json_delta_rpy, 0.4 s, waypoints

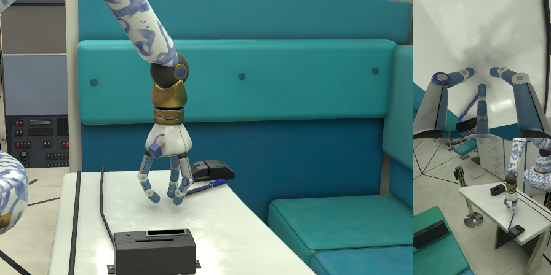R 295 403 28, 0 -1 -100, -99 15 0, 33, tips 0 -25 147, 21 12 147, -21 12 147. Camera 1088 -630 486, -54 80 -25, 82 57 2

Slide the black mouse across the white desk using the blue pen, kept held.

{"arm": {"position": {"x": -3.3, "y": 22.0, "z": 8.2}, "grip": 0.24, "thumb": {"thumb_x": 0.0, "thumb_y": 0.3, "thumb_z": 0.3}, "index": {"index_x": 0.3, "index_y": 0.3, "index_z": 0.1}, "middle": {"middle_x": -0.3, "middle_y": 0.2, "middle_z": 0.1}}}
